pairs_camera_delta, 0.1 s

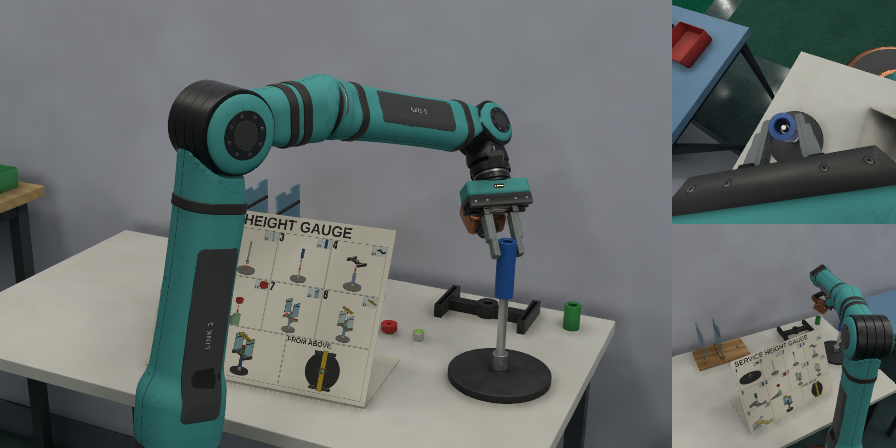R 286 43 1663, 14 93 -34, -98 7 -21, 31. Camera 840, 0 -94 -34

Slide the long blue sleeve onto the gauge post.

position x=+0 y=+63 z=+24 rotation rx=+0.3 ry=-0.1 rz=+0.2 grip=-31
